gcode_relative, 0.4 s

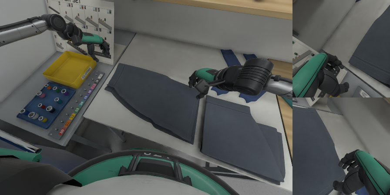R 396 -146 917, -2 -1 -100, 94 35 -2, 42, tips 15 18 124, 21 75 126, 4 76 125, -13 75 122, -28 78 109. L 547 304 910, -1 0 -100, -78 62 1, 40, tips 15 -21 124, 21 -75 125, 4 -76 125, -13 -75 122, -28 -78 109. Base. Head 8 55. Camera 107 10 1320, 50 8 -86, 14 -99 -1

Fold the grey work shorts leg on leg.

T1 G91 G1 X6.3 Y78.7 Z-2.7 A0.1 B0.1 C11.8 S35.5
T1 M100 (thumb) 0.1 2.8 -0.5
T1 M100 (index) 0.0 -1.6 -0.5
T1 M100 (middle) 0.0 -2.3 -0.6
T1 M100 (ring) 0.0 -1.4 0.0
T1 M100 (little) 0.0 -1.0 0.0
T2 G91 G1 X5.7 Y-17.1 Z-6.9 A-0.1 B0.0 C-10.4 S35.4
T2 M100 (thumb) 0.1 1.7 0.6
T2 M100 (index) 0.0 1.3 0.1
T2 M100 (middle) 0.0 1.3 0.0
T2 M100 (ring) 0.0 1.6 0.0
T2 M100 (little) 0.0 2.0 0.0
